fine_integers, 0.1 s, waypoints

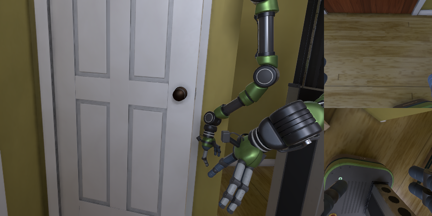R 156 -344 702, -37 -9 -93, -86 -36 37, 79, tips 0 -49 146, 12 47 147, -12 47 147. L 534 239 945, 52 -14 -84, -33 -94 -4, 126, tips 0 75 145, 12 -74 147, -12 -74 147. Camera 864 668 1262, -35 -91 -23, -94 35 5
15588,-34438,70242,23468,-15843,-3711,7909,0,-4877,14580,1151,4746,14692,-1152,4738,14662,53357,23929,94518,29246,-5078,8579,12610,0,7519,14542,1151,-7410,14652,-1151,-7410,14652

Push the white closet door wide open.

15379,-39213,69697,23892,-16514,-2612,7957,0,-4936,14557,1152,4779,14691,-1152,4770,14661,53378,23893,94508,29248,-5082,8591,12610,0,7520,14542,1151,-7410,14652,-1152,-7410,14652
